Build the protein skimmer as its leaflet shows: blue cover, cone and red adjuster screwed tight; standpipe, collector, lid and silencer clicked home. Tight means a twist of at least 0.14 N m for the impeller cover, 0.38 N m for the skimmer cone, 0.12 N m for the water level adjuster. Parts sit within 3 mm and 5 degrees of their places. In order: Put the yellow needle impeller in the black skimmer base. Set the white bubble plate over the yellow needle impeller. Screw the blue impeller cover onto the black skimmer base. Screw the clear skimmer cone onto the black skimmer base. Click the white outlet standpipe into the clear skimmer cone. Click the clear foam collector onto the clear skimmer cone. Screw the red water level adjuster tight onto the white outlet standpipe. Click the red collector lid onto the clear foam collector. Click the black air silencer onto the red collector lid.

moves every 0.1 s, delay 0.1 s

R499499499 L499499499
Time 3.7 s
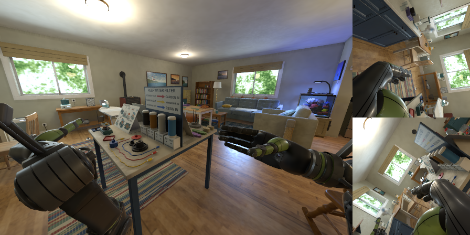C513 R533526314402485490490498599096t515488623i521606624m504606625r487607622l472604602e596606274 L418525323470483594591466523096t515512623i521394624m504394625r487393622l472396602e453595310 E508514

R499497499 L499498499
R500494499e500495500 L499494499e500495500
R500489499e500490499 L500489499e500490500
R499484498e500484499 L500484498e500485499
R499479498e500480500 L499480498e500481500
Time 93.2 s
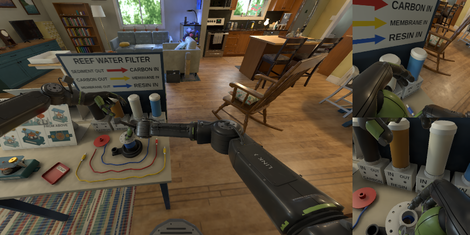C541 R432620350442581493487499599017t517524624i515567625m506545562r490543556l478541551e539571310 L430585362573566481475500403072t515496624i524410626m507409625r490460566l479461560e376550273 E500542

R500505499e496509496
R502505499e497509497
R502505499e497509497
R501504498e497508497
R500500498500500500500e497503498
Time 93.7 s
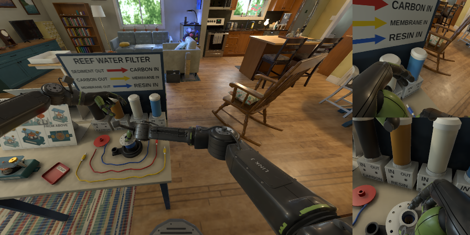C541 R432624349443582494487498599017t516524624i515567625m506545562r490543556l478541551e537576308 L430585362573566481475500403072t515496624i524410626m507409625r490460566l479461560e376550273 E500542

hold
hold
hold
hold
hold
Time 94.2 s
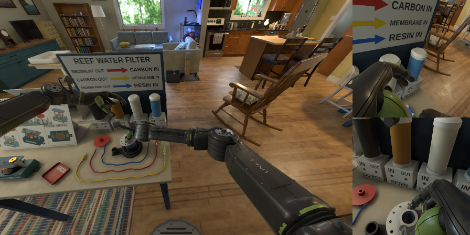C541 R431624349443582494487498599017t516524624i515567625m506545562r490543556l478541551e537577308 L430585362573566481475500403072t515496624i524410626m507409625r490460566l479461560e376550273 E500542

R501498498
hold
hold
R501501498
R501504498
R501505498
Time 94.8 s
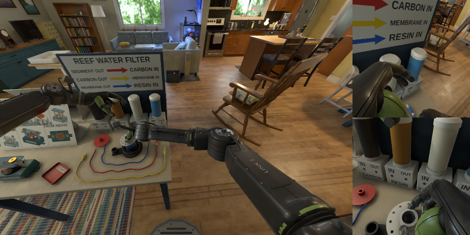C541 R431624349443582494487498599017t516524624i515567625m506545562r490543556l478541551e537577308 L430585362573566481475500403072t515496624i524410626m507409625r490460566l479461560e376550273 E500542

R501505498t500515496i502484495
Rt501518495i503481494
Rt501521494i503478493
Rt502523493i504475491
Rt502525492i504473490
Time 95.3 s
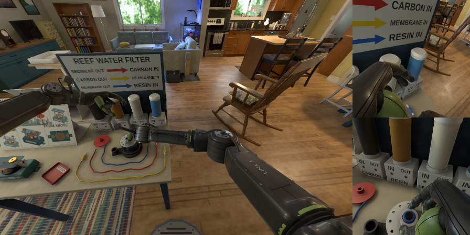C541 R431627349443582494487498599016t515525624i515567625m506545562r490543556l478541551e537578307 L430585362573566481475500403072t515496624i524410626m507409625r490460566l479461560e376550273 E500542

Rt502520494i504478493
Rt500507499i501492499
Rt500499500i500501500
Rt500496500i500503500
Rt500496500i500503500
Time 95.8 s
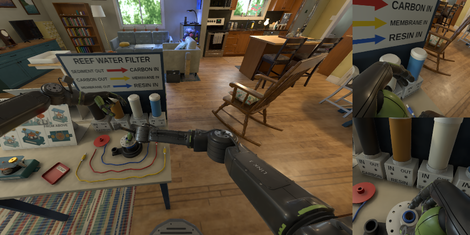C541 R431627349443582494487498599017t515525624i515568626m506545562r490543556l478541551e537578307 L430585362573566481475500403072t515496624i524410626m507409625r490460566l479461560e376550273 E500542

Ri500502500
R501499499t500498500
Rt500498500
Rt500498500
hold
Rt499498500
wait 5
R502499500
hold
hold
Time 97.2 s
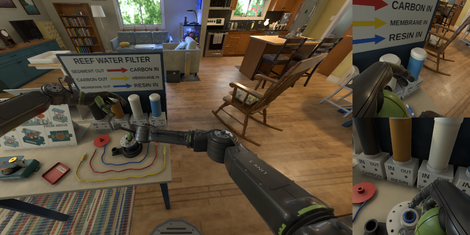C541 R431627349443582494487498599024t516520624i515572626m506545562r490543556l478541551e537578307 L430585362573566481475500403072t515496624i524410626m507409625r490460566l479461560e377550273 E500542

R501499499
R502498499t499497501i500504500m500499502r500499502l500499501
R505492499m500499506r500498504l500499503
R509483499t498494501i500506500m500500507 L502498498
R515472497500499501500t500498500m500500506r500498506l501499506 L505493494
R521462493500497501500m500500506r500500504e526482510 L509486489500501500500
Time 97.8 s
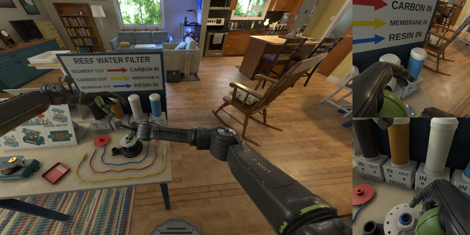C541 R434622349443582494487498599030t514515625i515577626m506544568r490541559l478540554e540577308 L430585362573566481475500403072t515496624i524410626m507409625r490460566l479461560e377550273 E500542

R524456485499494503500r500500504l500500503e533478510 L515476481500503500500
R524453477498492504500m500500503r500500502l500500502e537480507 L520467473500505500500
R524453473498491505500r500500502e535479505 L524461469501505501500
R523454471498490505500m500500501r500500502 L525460468500505501500
R523453471498489505500r500500502 L525458467500506500500
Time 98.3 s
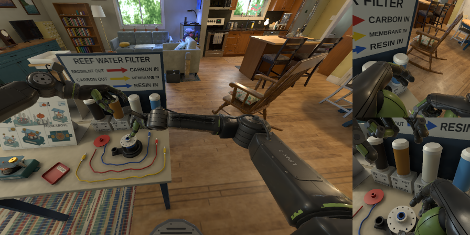C541 R447599339439577485475499597031t515515625i515578626m506544574r490541564l478540559e558567313 L439569349571566477469500405072t515496624i524410626m507409625r490460566l479461560e373546267 E500542

R523454472498489505500l501499501 L525459468500506500500
R523454472497489505500e530478497 L525459468500506500500
R523454472497489505500e529478495 L525459468500506500500e501486497
R522455473497490505500e527481494 L525459467500506500500
R521458475497491505500 L525459467500506500500
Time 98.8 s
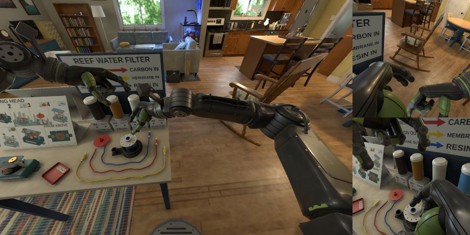C541 R459574324436571470457499590031t515515625i515578626m506544574r490541566l479539560e575556312 L452547332568567470459500409072t515496624i524410626m507409625r490460566l479461560e372540262 E500542

R516468481498492504500 L525460468500505500500
R510481488499495502500 L522464471499505500500
R504490494 L517472479500504500500
R502496497499499500500 L511483487500503500500
L505492493
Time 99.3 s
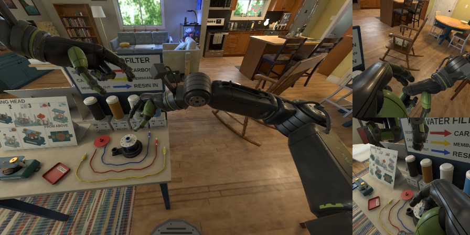C541 R464563318436567463449500586031t515515625i515578626m506544574r490541566l479539560e582551310 L463530319565567465452500412072t515496624i524410626m507409625r490460566l479461560e373533264 E500542

L502497497
hold
R501499499
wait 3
L502500498
hold
hold
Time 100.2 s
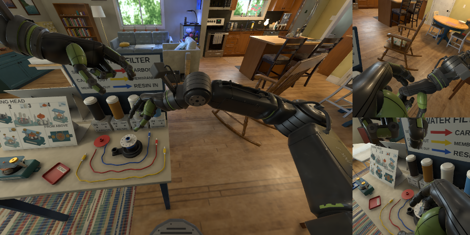C541 R465563317436567462449500586031t515515625i515578626m506544574r490541566l479539560e582551309 L463529317565567464451500413072t515496624i524410626m507409625r490460566l479461560e374532264 E500542

hold
B500499502
B500495508
B499490516
L503498499 B499485525
L504498498 B499479533
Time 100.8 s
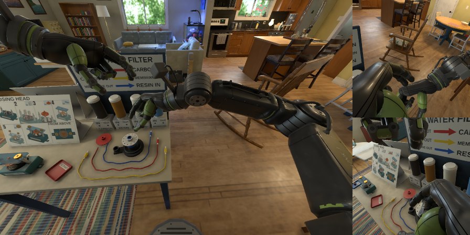C541 R465563317436567462449500586031t515515625i515578626m506544574r490541566l479539560e584551308 L464529317565567463451500413072t515496624i524410626m507409625r490460566l479461560e375532265 E500542

B498474541
B498470548
B499466555
B499462561
B499459567
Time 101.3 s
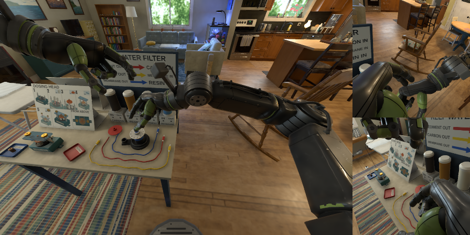C541 R465563318436567462449500586031t515515625i515578626m506544574r490541566l479539560e583551308 L464529317565567464451500413072t515496624i524410626m507409625r490460566l479461560e373532267 E500542

B499456572
B499454575
B499452578
B499450581
B499450581
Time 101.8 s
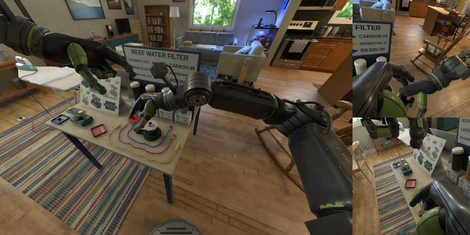C541 R465563318436567462449500586031t515515625i515578626m506544574r490541566l479539560e583551307 L464529318565567464451500413072t515496624i524410626m507409625r490460566l479461560e373532268 E500542

B499450582
B500450581
B500450580
B499453577
B499455574
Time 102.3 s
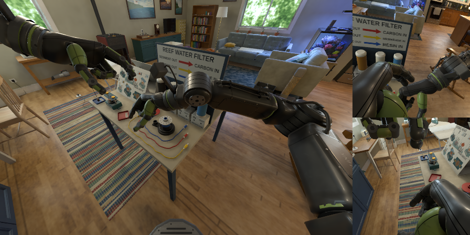C541 R464563318436567462449500586031t515515625i515578626m506544574r490541566l479539560e582551308 L463529318565567464451500413072t515496624i524410626m507409625r490460566l479461560e373532268 E500542

B499457570
B499460565
B498464558
B498468552
B499472545
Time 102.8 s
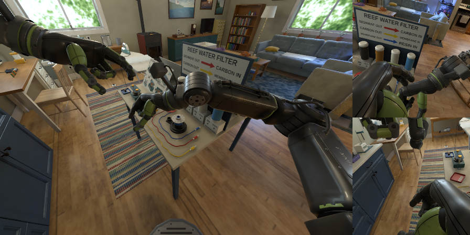C541 R464563318436567462449500586031t515515625i515578626m506544574r490541566l479539560e582551308 L463529318565567464451500413072t515496624i524410626m507409625r490460566l479461560e373532267 E500542

B499477538
B499482529
B499487522
B499492513
hold
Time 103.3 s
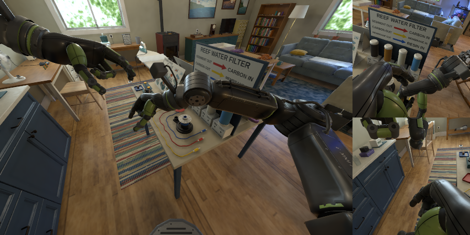C541 R464563318436567462449500586031t515515625i515578626m506544574r490541566l479539560e582551309 L463529318565567464451500413072t515496624i524410626m507409625r490460566l479461560e373532265 E500542

B500497501
B500493502
B500486505
L506498498500500500500 B500481507
L507498498 B500476509
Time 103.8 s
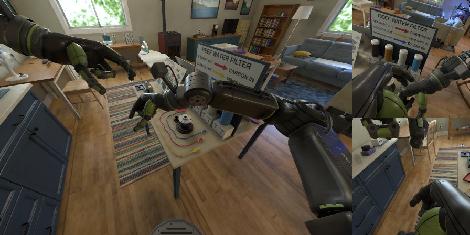C541 R465563317437567462449500586031t515515625i515578626m506544574r490541566l479539560e583551309 L464529318565567464451500413072t515496624i524410626m507409625r490460566l479461560e375532264 E500542

B499470511
B499466512
B500462514
B500457516
B500452517
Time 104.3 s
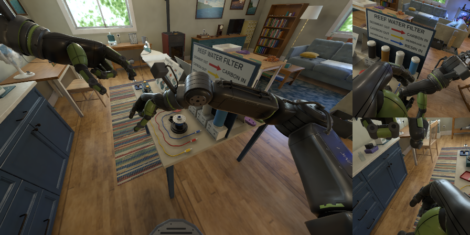C541 R465563318436567462449500586031t515515625i515578626m506544574r490541566l479539560e582551309 L464529318565567464451500413072t515496624i524410626m507409625r490460566l479461560e373532265 E500542

B499449518
B499445520
B500442521
B500439522
B500437523
